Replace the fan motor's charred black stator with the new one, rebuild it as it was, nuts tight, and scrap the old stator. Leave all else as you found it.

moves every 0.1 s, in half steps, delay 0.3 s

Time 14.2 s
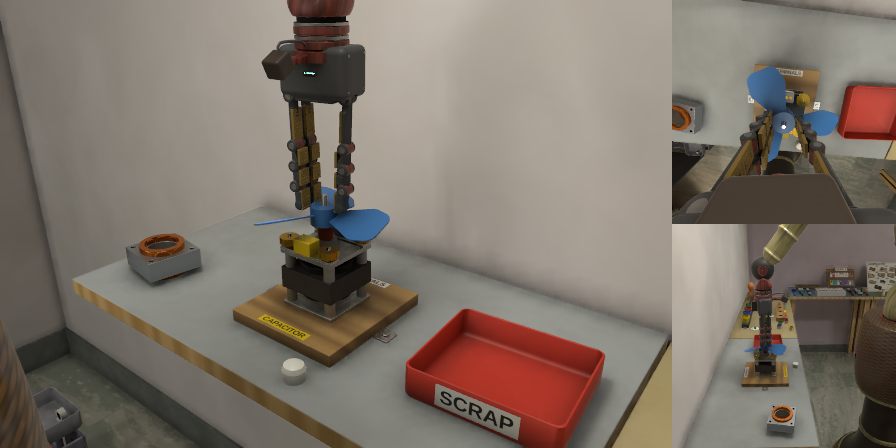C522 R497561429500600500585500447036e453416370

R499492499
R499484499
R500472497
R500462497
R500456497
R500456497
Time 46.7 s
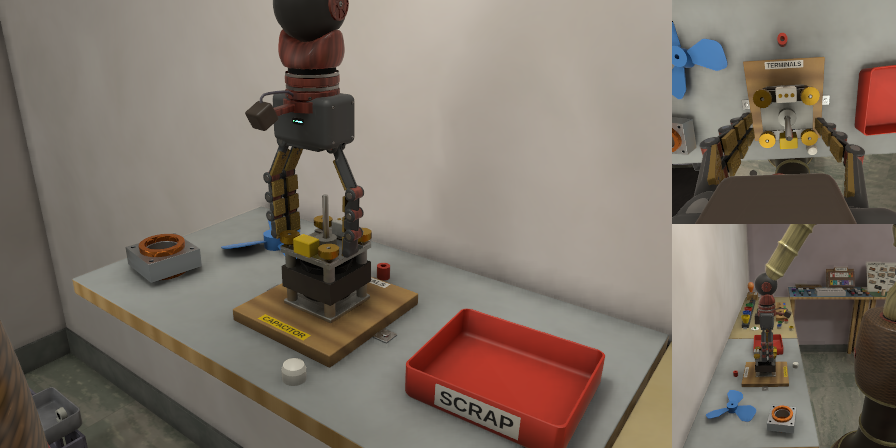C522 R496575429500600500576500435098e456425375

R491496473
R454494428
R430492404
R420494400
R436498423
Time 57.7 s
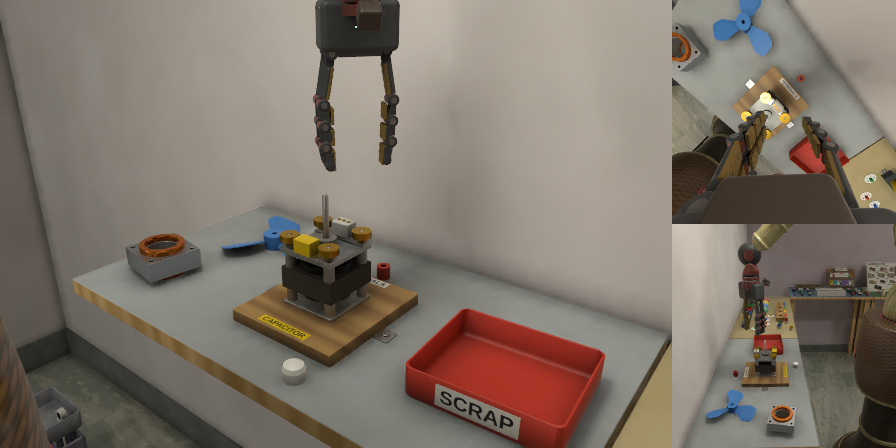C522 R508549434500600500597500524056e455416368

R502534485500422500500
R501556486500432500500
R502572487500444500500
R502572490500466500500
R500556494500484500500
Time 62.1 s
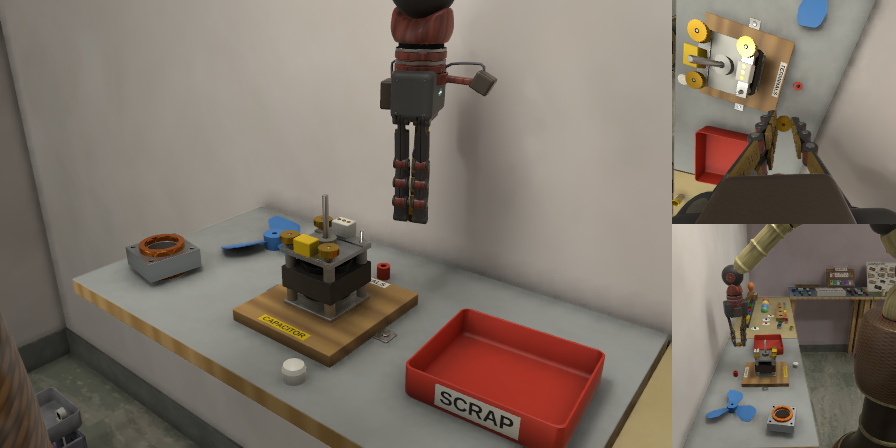C522 R528572442499600499535501594022e471436379

R503574500
R500550497
R499532496
R499514499
R497510497
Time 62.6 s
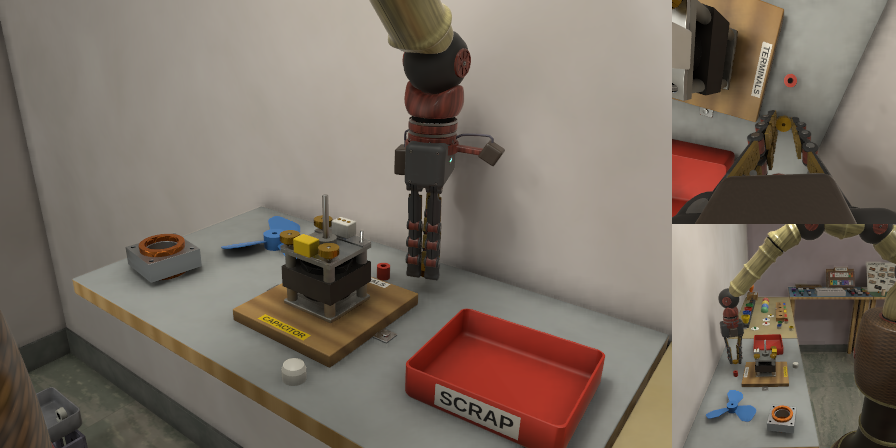C522 R533594445500600500535500594022e478454385

hold
hold
R500500497500500500512
hold
hold
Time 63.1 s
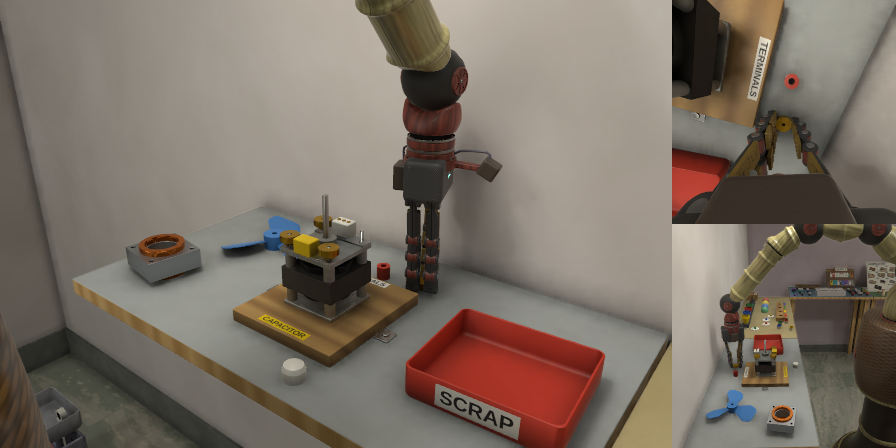C522 R533598445500600500535500594022e479458386

hold
hold
hold
hold
R497494497
hold
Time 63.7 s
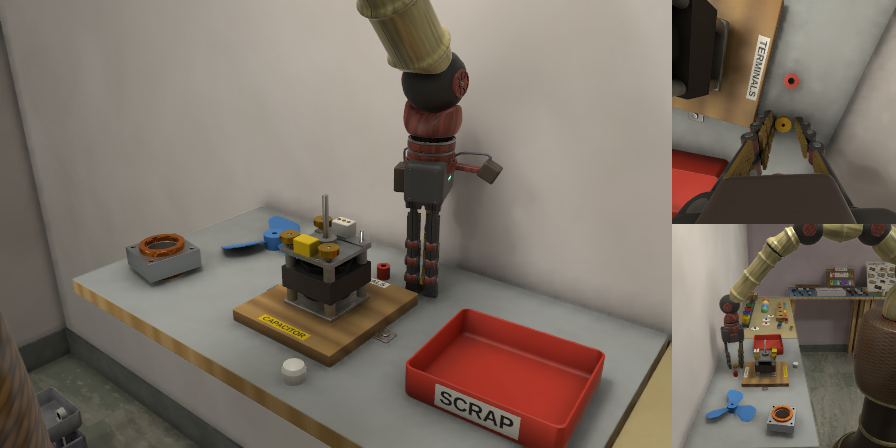C522 R533599445500600500535500594035e479459387

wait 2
R500484497
R499466496
R499436496
R493412493
R486392488
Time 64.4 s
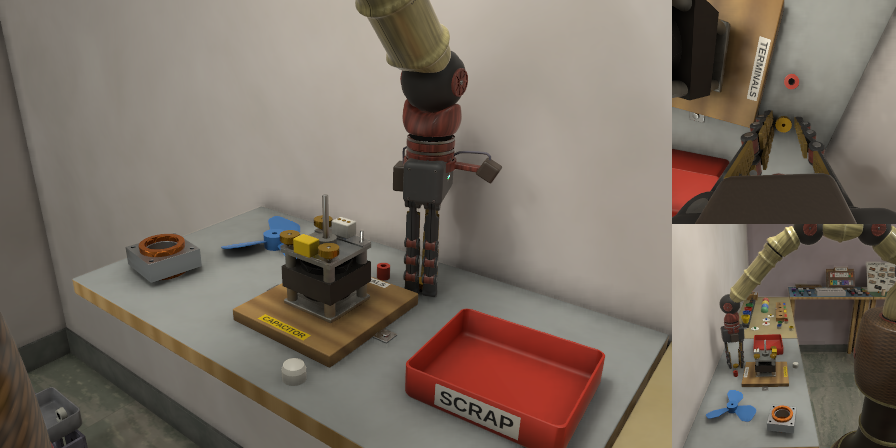C522 R533598445500600500535500594035e479458386

R476386479
R462392467
R448404455
R431426441
R420444432
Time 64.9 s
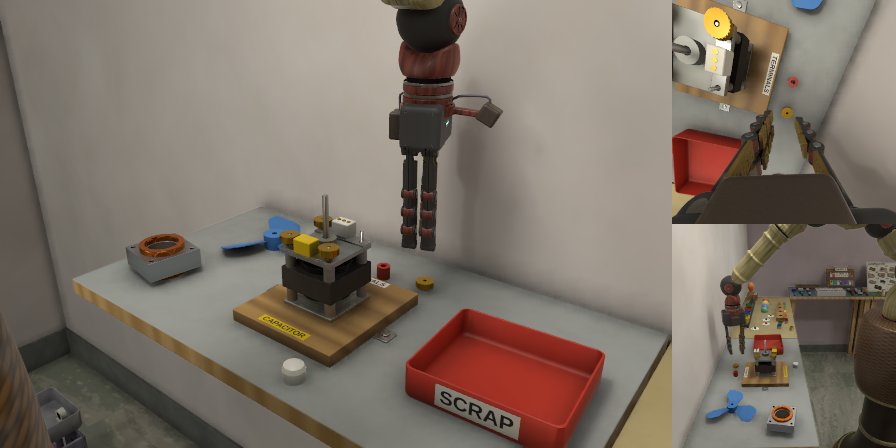C522 R530577443501600501535499594035e474442381

R410466425
R410484425
R414510429
R429528440
R454542461
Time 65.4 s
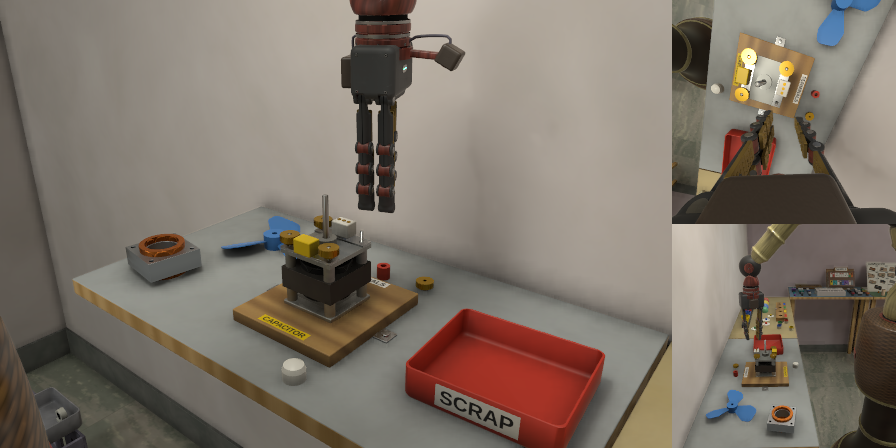C522 R513560429501600501535499594035e460421369

R480544481
R493538493
R500526497
R499512496
hold
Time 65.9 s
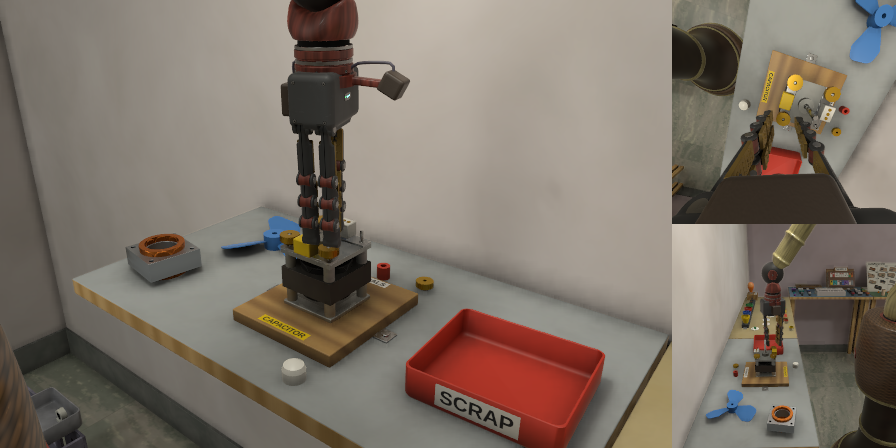C522 R498568417501600500535500594035e455418365

hold
R497496497501500501482
R499496499
hold
hold
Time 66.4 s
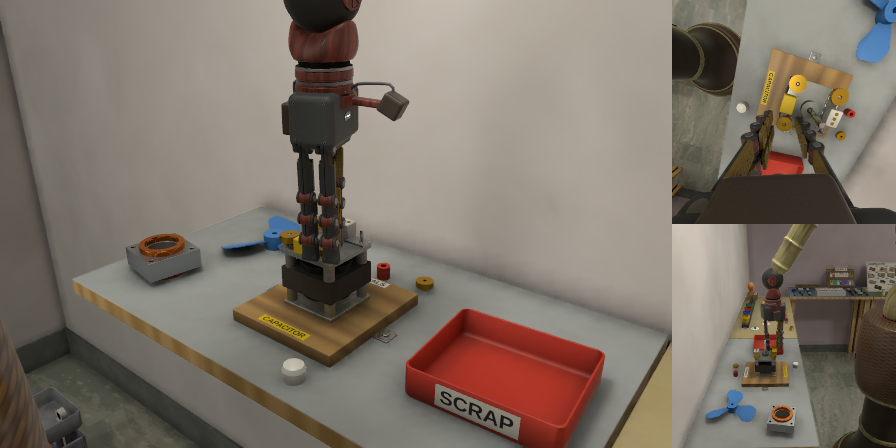C522 R498572417500600500535500594035e456420367

hold
hold
hold
hold
hold
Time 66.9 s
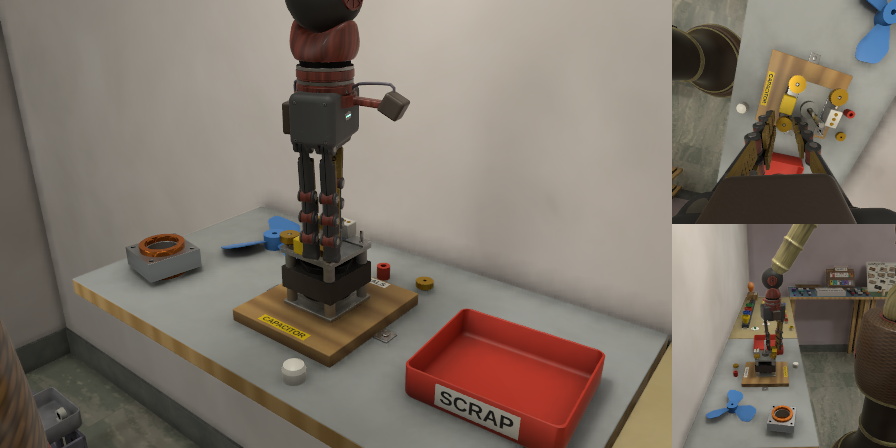C522 R498571417500600500535500594024e456420367

R500496497500500500492
hold
hold
hold
hold
hold
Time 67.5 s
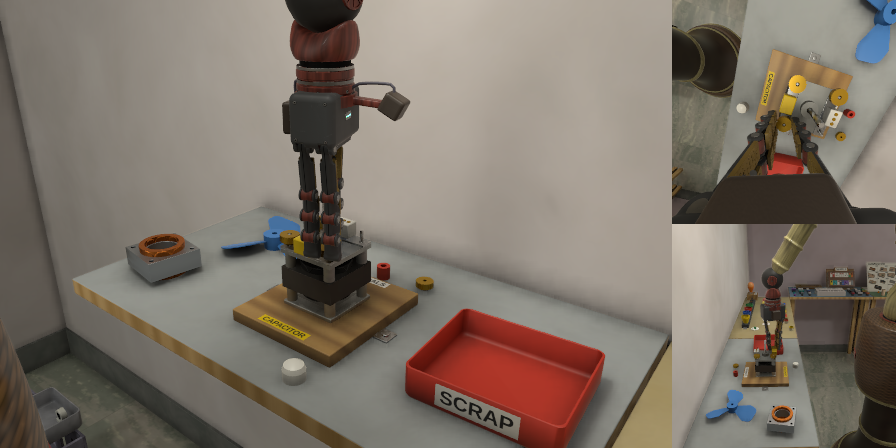C522 R498571417500600500535500594022e456420367

hold
R500494497
R500490497
R500486497
R499484496
R499484496
R500484497
R500484497
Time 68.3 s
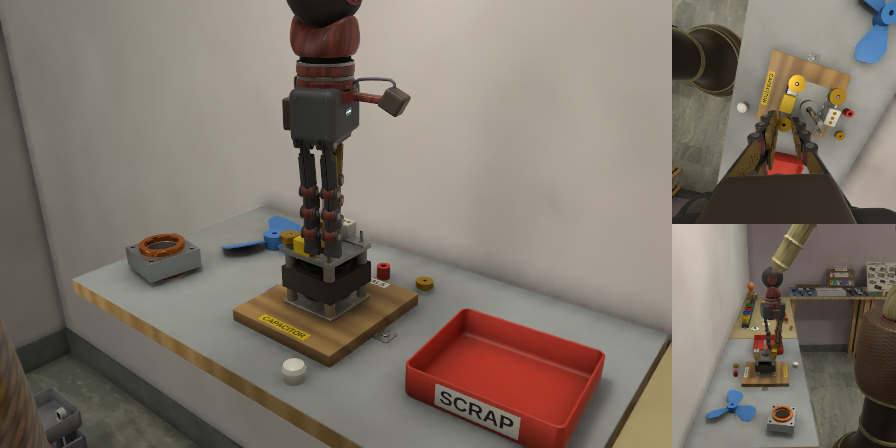C522 R498570417500600500535500594022e456419366

R500484497
hold
R499492499
hold
hold
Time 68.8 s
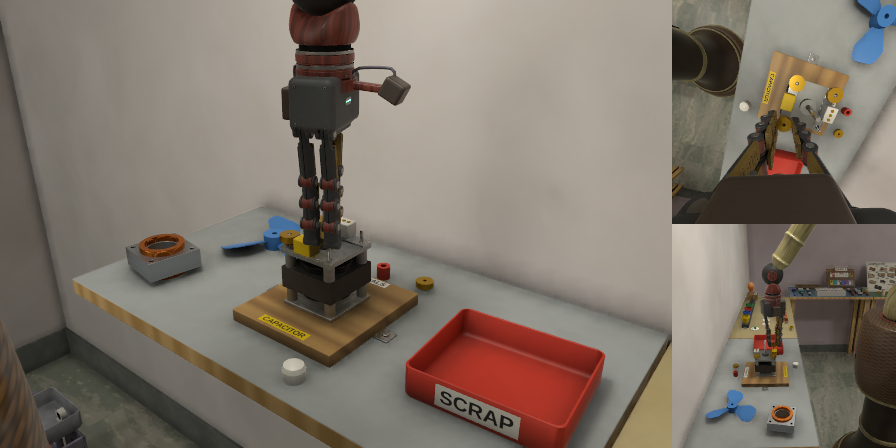C522 R498567417500600500535500594022e455417365

R500496497
R500494497
R499486496
R493476493
R473476482
R451484466
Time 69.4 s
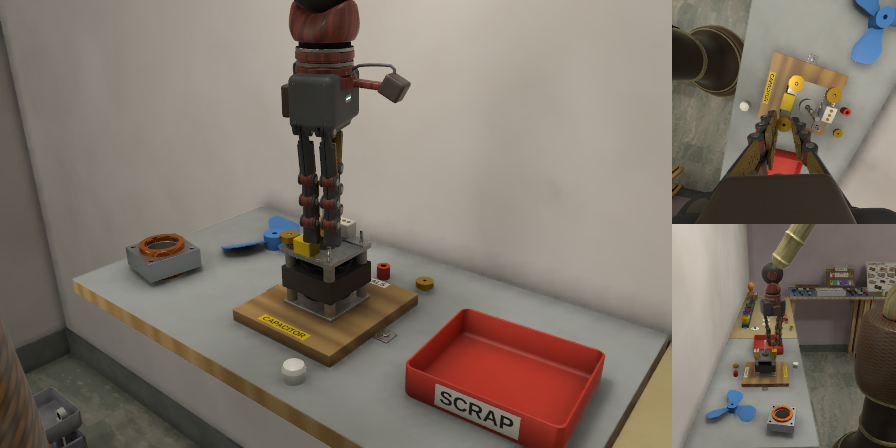C522 R498567417500600500535500594022e455417365

R430508455
R423530451
R427562453
R442578463
R459594472
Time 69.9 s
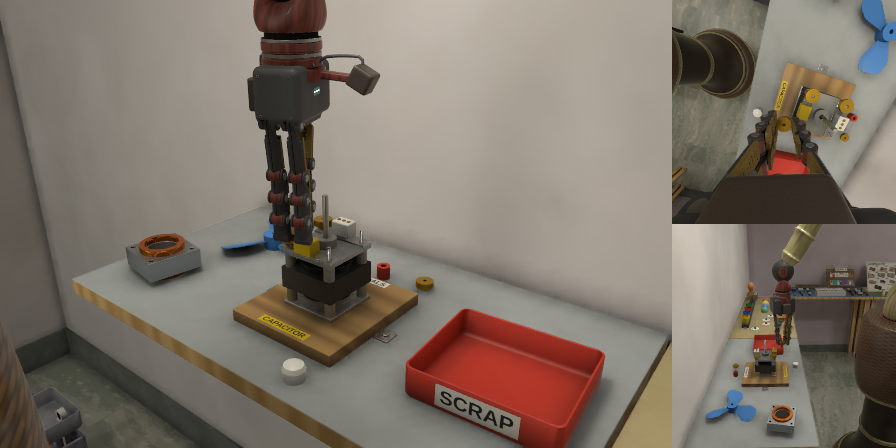C522 R488565410500600500535500594022e449412360

R473598482
R484592488
R490576492
R495550494
R497530494
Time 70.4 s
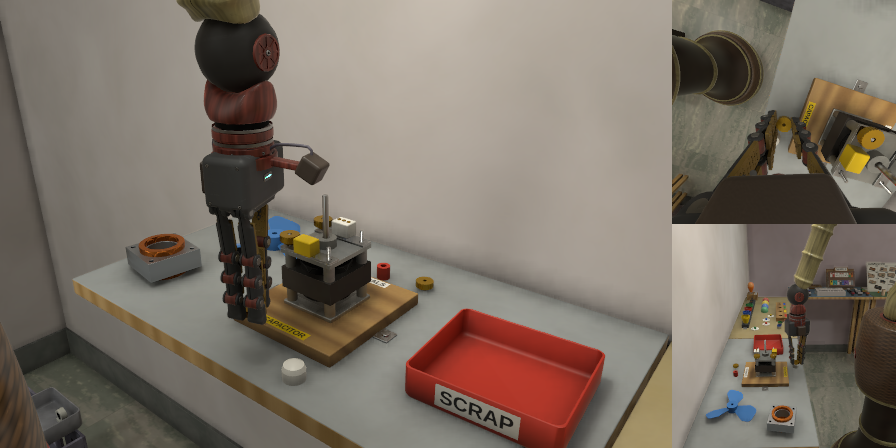C522 R476587404499600500535500594022e450421367

R500514497
R500510497
hold
hold
R499500499500500500513
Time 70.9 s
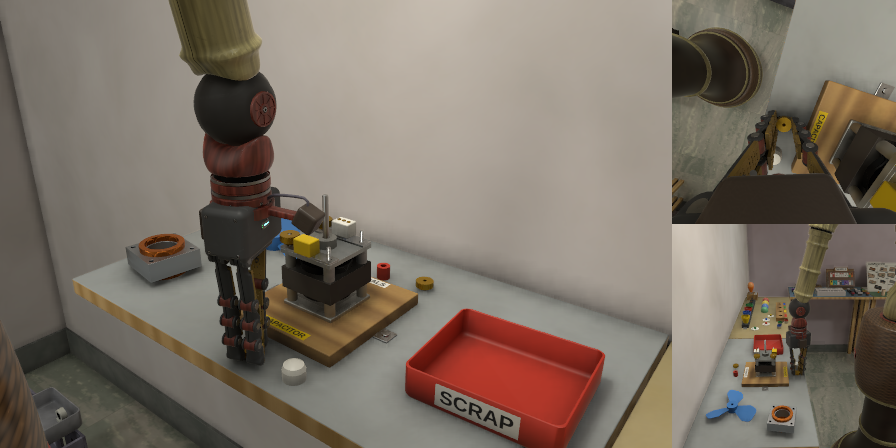C522 R476598403500600500535500594022e454430373

hold
hold
hold
R500498497
hold
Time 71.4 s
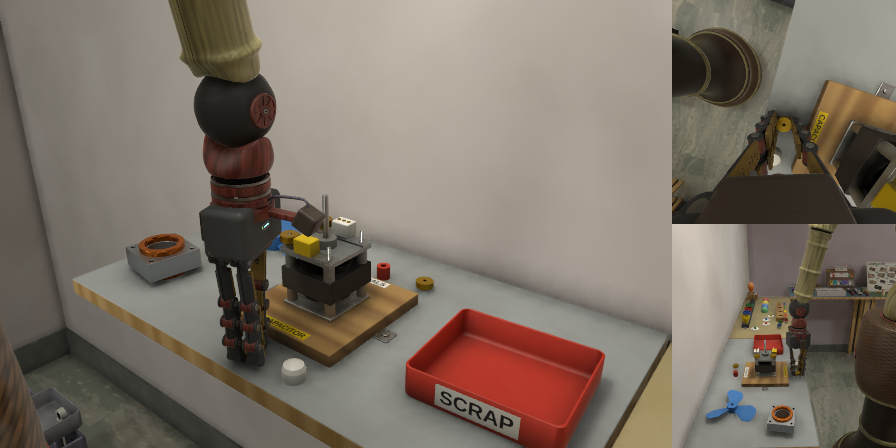C522 R476598403500600500535500594023e455431373

hold
hold
R499484499
R500468500
R501440501500502500500
R503416503500504500500
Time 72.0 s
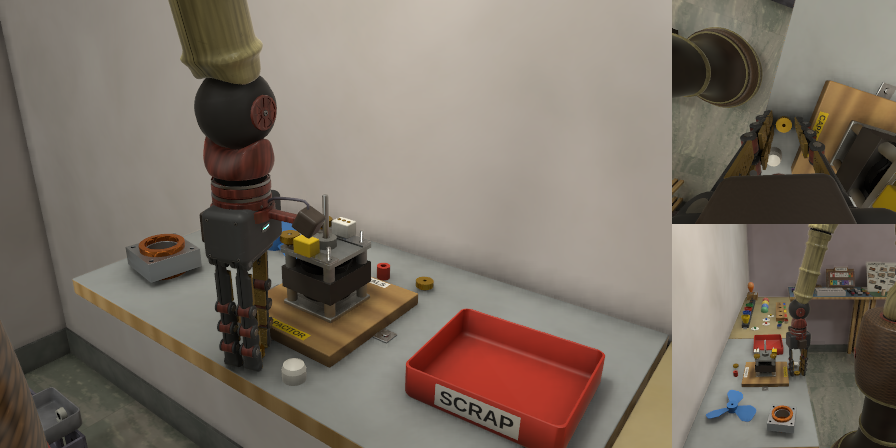C522 R476599403500600500535500594035e455431373

R507396510500510500500
R509390519500518500500
R517390536500530500500
R523400552500542500500
R530422572499558501500
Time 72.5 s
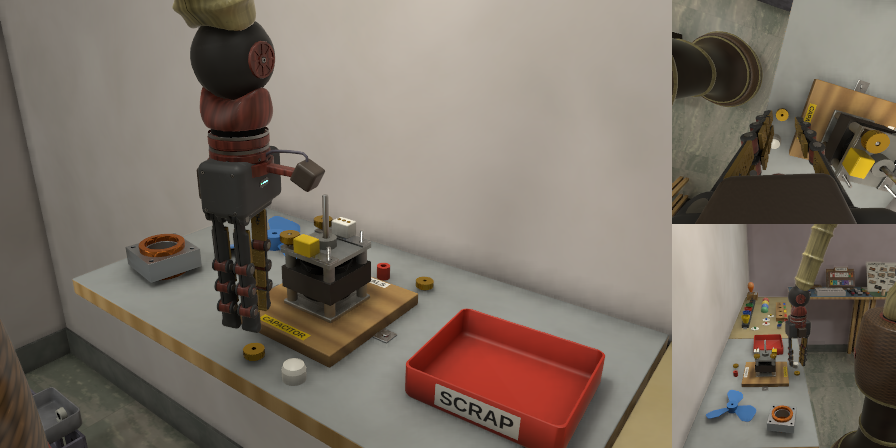C522 R476583404500600500538500592035e449420366

R534448582499568501500
R533484578500566500500
R527514559500552500500
R515536532500532500500
R506540513501514499500
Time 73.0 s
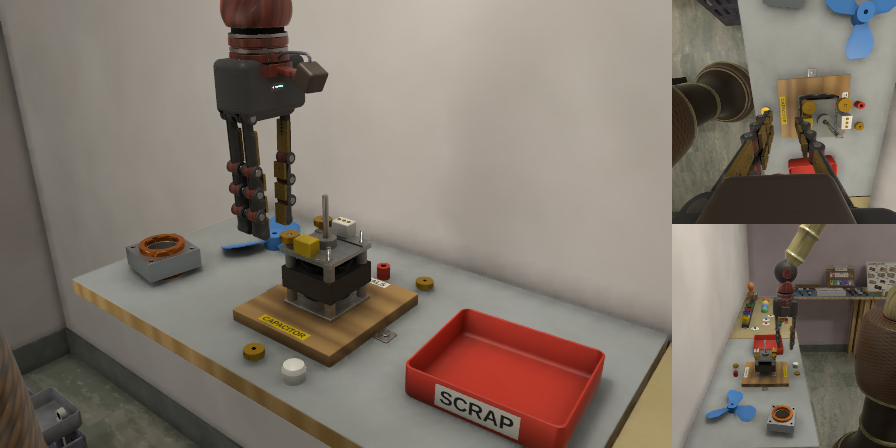C522 R482562418500600500571500570035e445412363

R499534499
R499524496503500500482
R499512496
hold
hold
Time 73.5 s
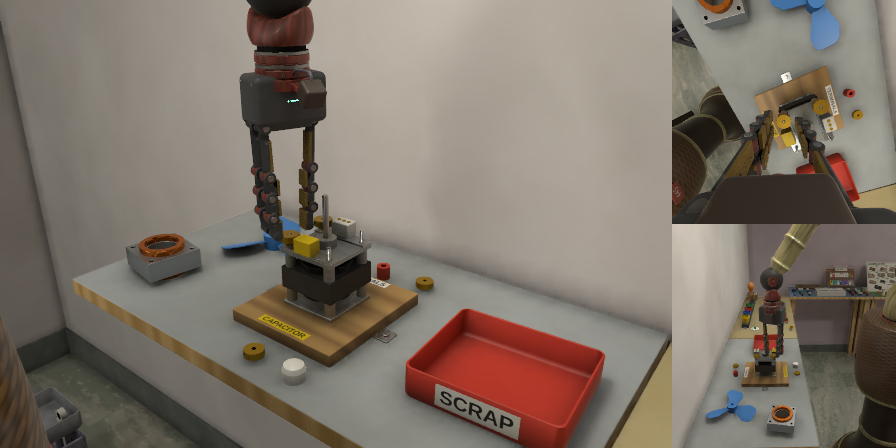C522 R486569427500600500587500550035e449419371

hold
hold
hold
hold
R499498496500500500492
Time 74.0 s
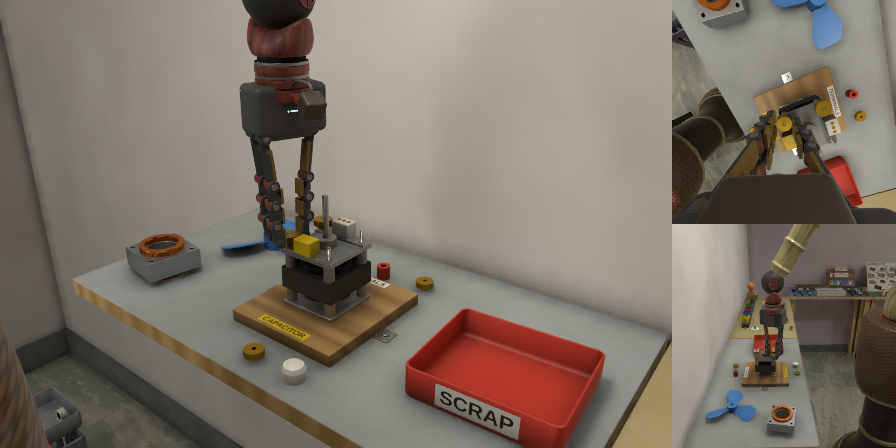C522 R486571428500600501587500550023e450420372

hold
hold
hold
hold
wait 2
R499494496
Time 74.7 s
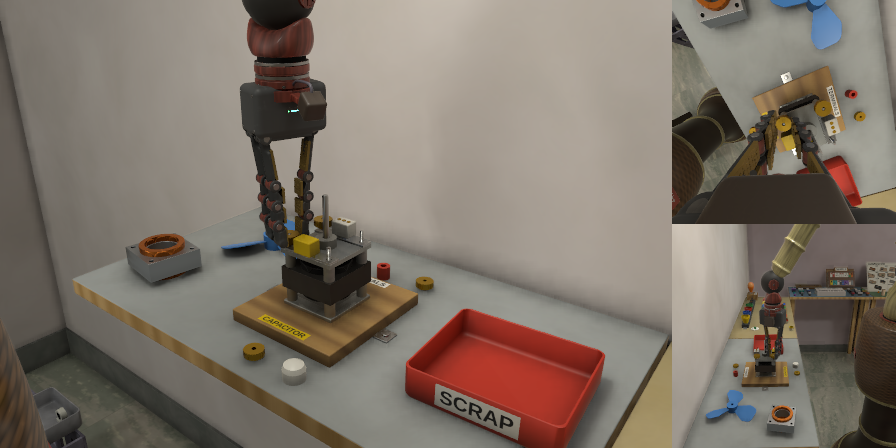C522 R486571427500600501587500550022e450420372

R499490496
R499486496
R499484496
R499482496
R500484497
R500484497
R500486497
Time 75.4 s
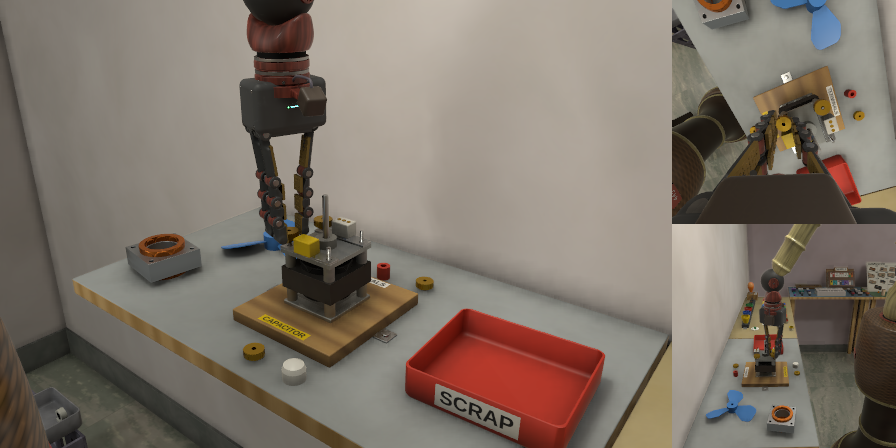C522 R486570427500600501587500550022e449419371

R499486499
hold
hold
R501496499
hold
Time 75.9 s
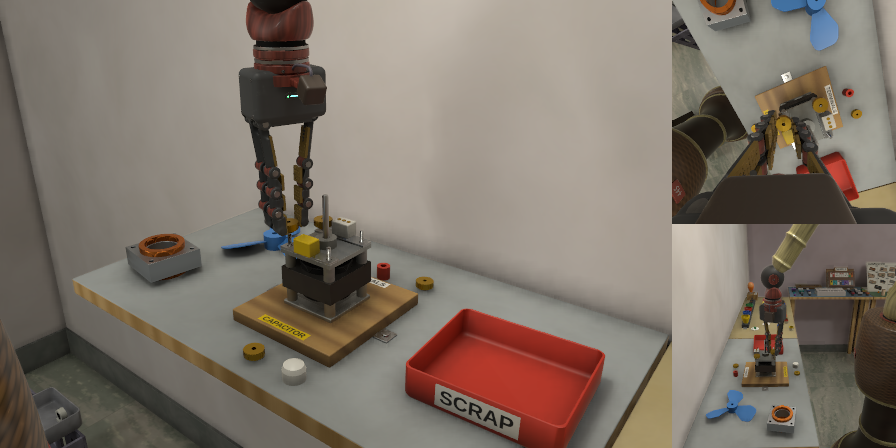C522 R486567427500600500587500550022e449417370

hold
hold
R493488493
R484482488
R463482474
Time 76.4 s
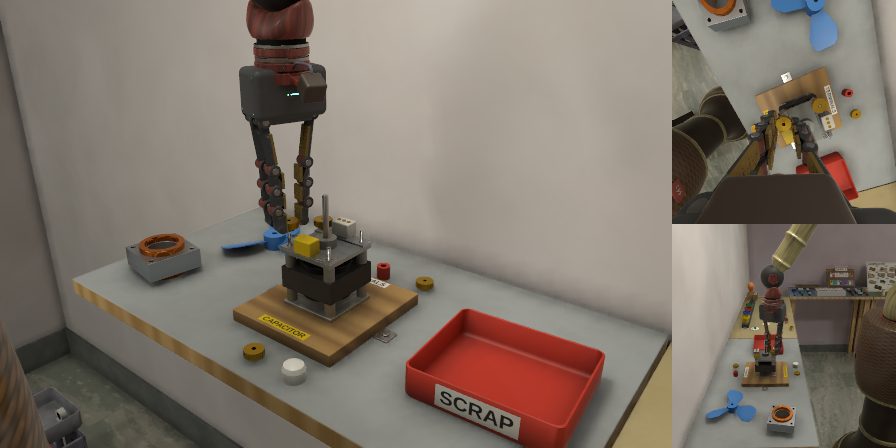C522 R486567427500600500587500550022e449417370

R442492460
R427508453
R423526451499500501500
R434556457
R452578468
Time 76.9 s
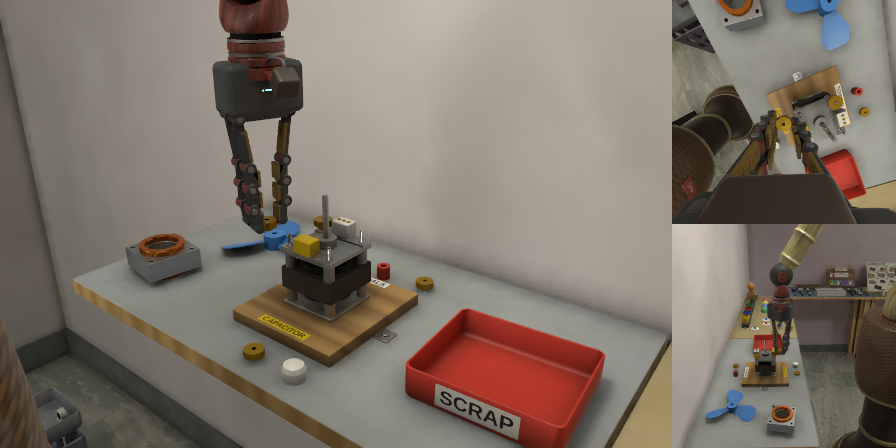C522 R477565422500600501587499550022e444413366

R470596479
R481598485
R488588489
R493570493
R496546496
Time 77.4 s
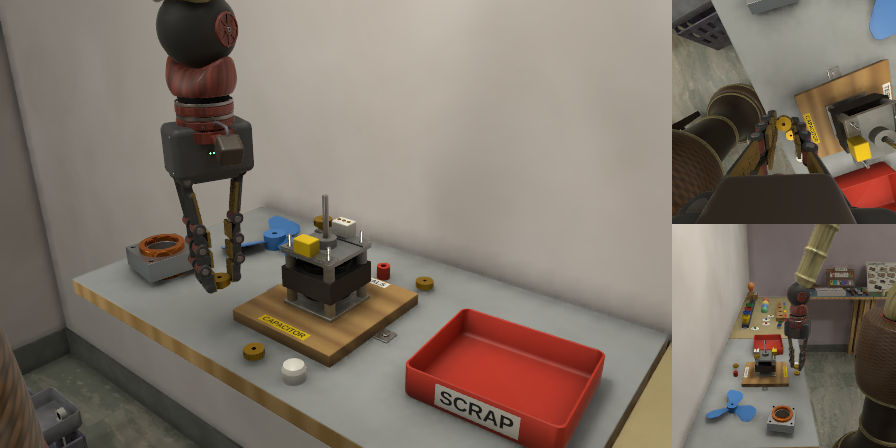C522 R465583414500600499587501550022e442419371

R499526496
R500514497
R500510497
hold
hold
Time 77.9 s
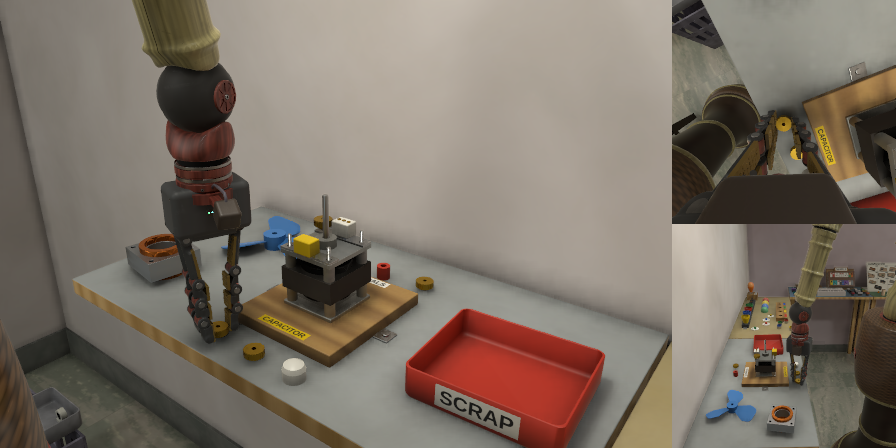C522 R463597413500600500587500550022e446430379

R499498499501500499513
hold
hold
hold
R500494497
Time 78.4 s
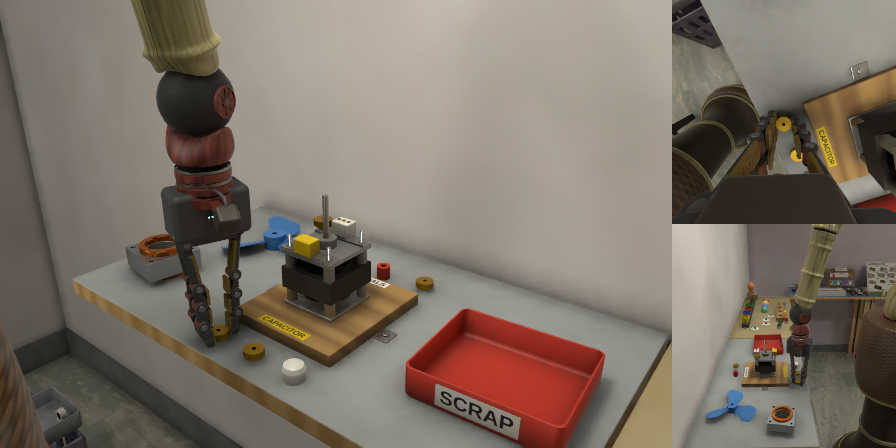C522 R463598413500600500587500550022e446431380

R500494497
hold
hold
hold
hold
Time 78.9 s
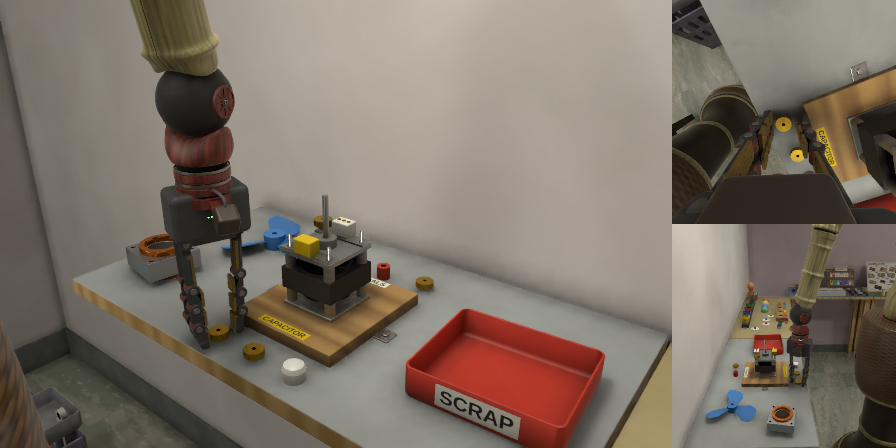C522 R463598414500600500587500550035e446431380

hold
R501498499
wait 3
R497484497
R500466497
R501438499500500500500
R504416502
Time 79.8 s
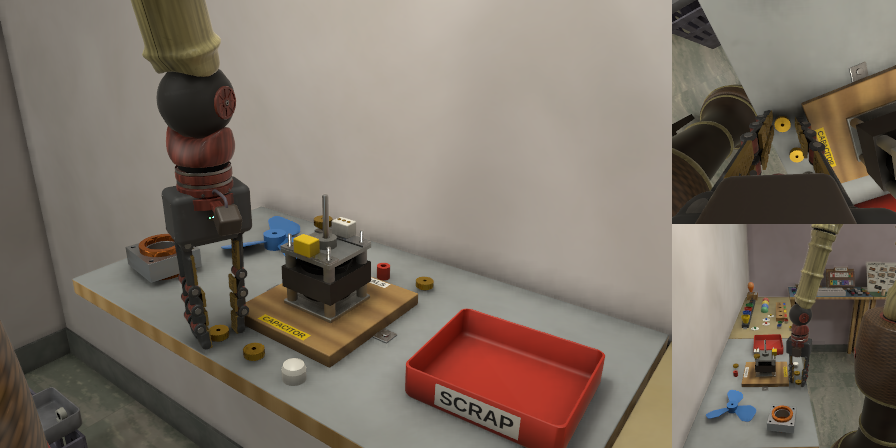C522 R464598414500600500587500550035e446432380

R512398508
R522390515
R535394527
R549404539
R567424553
